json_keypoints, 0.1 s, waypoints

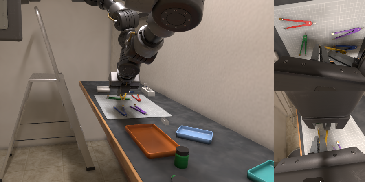R 488 -8 61, 21 72 -67, 96 -27 1, 5. L 531 23 67, 0 0 -100, -51 -86 0, 7. Base. Camera 105 -786 257, 50 84 -21, 87 -50 6
{"right": {"points": [462.6, -93.5, 140.6, 475.8, -4.2, 60.5, 499.4, -11.0, 60.7]}, "left": {"points": [531.5, 23.5, 187.0, 524.3, 11.7, 67.0, 538.2, 34.8, 66.9]}, "base": [0.0, 0.0, 0.000]}

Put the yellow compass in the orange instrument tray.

{"right": {"points": [462.6, -93.6, 140.2, 477.8, -5.0, 60.1, 497.1, -10.5, 60.2]}, "left": {"points": [531.5, 23.4, 186.6, 523.4, 17.0, 66.6, 538.9, 29.7, 66.5]}}
